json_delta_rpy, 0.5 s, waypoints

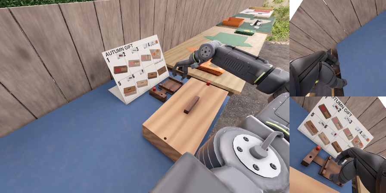R 412 -547 145, 5 0 -100, 100 2 5, 34, tips 13 16 104, 20 63 105, 6 62 105, -8 33 55, -18 32 50. L 282 457 192, 0 0 -100, -92 -40 0, 44, tips 13 -11 105, 17 -67 105, 3 -68 105, -11 -68 102, -24 -70 92. Base. Head -40 43. Camera 114 -54 504, 56 -47 -68, -64 -76 0

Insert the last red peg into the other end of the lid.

{"right": {"position": {"x": 72.4, "y": 77.5, "z": -23.9}, "rotation": {"roll": -0.4, "pitch": -0.1, "yaw": 2.0}, "thumb": {"thumb_x": -0.1, "thumb_y": 0.1, "thumb_z": 0.0}, "index": {"index_x": 0.0, "index_y": 0.1, "index_z": 0.0}, "middle": {"middle_x": 0.0, "middle_y": -0.1, "middle_z": 0.0}, "ring": {"ring_x": 0.0, "ring_y": 0.0, "ring_z": 0.2}, "little": {"little_x": 0.6, "little_y": 0.1, "little_z": -0.9}}, "left": {"position": {"x": 0.2, "y": 0.1, "z": -0.2}, "rotation": {"roll": -0.1, "pitch": 0.0, "yaw": 0.0}, "thumb": {"thumb_x": 0.1, "thumb_y": 0.2, "thumb_z": 0.0}, "index": {"index_x": 0.0, "index_y": 0.2, "index_z": 0.0}, "middle": {"middle_x": 0.0, "middle_y": 0.3, "middle_z": 0.0}, "ring": {"ring_x": 0.0, "ring_y": -0.2, "ring_z": 0.0}, "little": {"little_x": 0.1, "little_y": 0.0, "little_z": 0.0}}, "base": {"forward": -0.1, "left": -0.1, "turn_left": 0.0}}
